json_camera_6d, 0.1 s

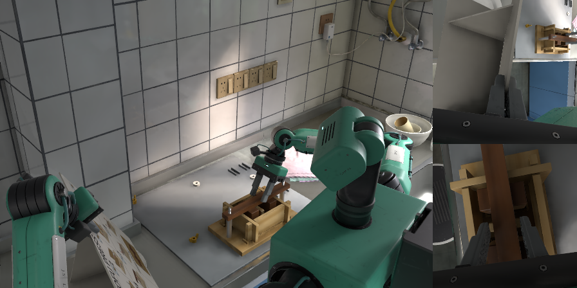R 141 171 1573, -36 92 16, -65 -37 67, 40. L -252 172 949, 18 40 90, 76 -63 13, 3. Base. Camera 1048, 1 -87 -49
{"right": {"position": [0.141, 0.171, 1.573], "rotation": [-0.672, -0.135, -0.728, -0.648, -0.368, 0.667], "gripper": 0.040}, "left": {"position": [-0.252, 0.172, 0.949], "rotation": [-0.620, -0.666, 0.415, 0.765, -0.632, 0.127], "gripper": 0.003}, "base": [0.000, 0.000, 0.000]}

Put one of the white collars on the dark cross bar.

{"right": {"position": [0.143, 0.150, 1.575], "rotation": [-0.671, -0.135, -0.729, -0.649, -0.368, 0.666], "gripper": 0.040}, "left": {"position": [-0.252, 0.172, 0.949], "rotation": [-0.621, -0.666, 0.414, 0.763, -0.635, 0.124], "gripper": 0.000}, "base": [0.000, 0.000, 0.000]}
